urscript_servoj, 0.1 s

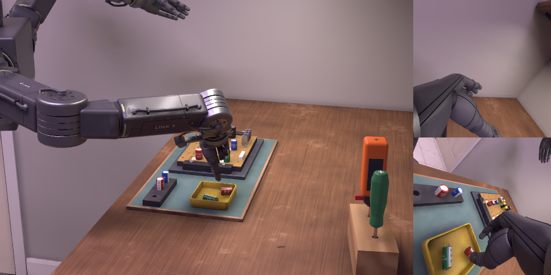R joints 86 58 -88 76 124 -70 -90, 565 -297 890, 23 2 -97, -9 100 0, 15, tips 12 19 104, 13 60 105, 5 35 61, -8 34 54, -18 33 49. L joints 155 54 -134 130 -124 76 -9, 528 240 1156, 83 -33 -45, -34 -94 7, 81, tips 13 10 103, 18 -89 104, 3 -89 105, -11 -90 102, -24 -88 86. Torso joints 634. Camera 402 -1690 1480, 10 94 -34, 99 -10 0
servoj([1.4946, 1.0119, -1.5425, 1.3180, 2.1628, -1.2216, -1.5636]) # right
rq_move(206) # right
set_thumb([0.012, 0.019, 0.104]) # right
set_index([0.013, 0.060, 0.105]) # right
set_middle([0.005, 0.035, 0.061]) # right
set_ring([-0.008, 0.034, 0.054]) # right
set_little([-0.018, 0.033, 0.049]) # right
servoj([2.7011, 0.9403, -2.3326, 2.2763, -2.1593, 1.3212, -0.1567]) # left
rq_move(0) # left
set_thumb([0.013, 0.010, 0.103]) # left
set_index([0.018, -0.089, 0.104]) # left
set_middle([0.003, -0.089, 0.105]) # left
set_ring([-0.011, -0.090, 0.102]) # left
set_little([-0.024, -0.088, 0.086]) # left
set_torso([0.634])

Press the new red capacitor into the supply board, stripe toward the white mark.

servoj([1.5433, 1.0856, -1.5807, 1.4814, 2.1816, -1.2902, -1.4761]) # right
rq_move(205) # right
set_index([0.012, 0.060, 0.105]) # right
set_middle([0.005, 0.036, 0.062]) # right
set_ring([-0.008, 0.034, 0.055]) # right
set_little([-0.017, 0.032, 0.050]) # right
servoj([2.7006, 0.9406, -2.3331, 2.2776, -2.1606, 1.3216, -0.1553]) # left
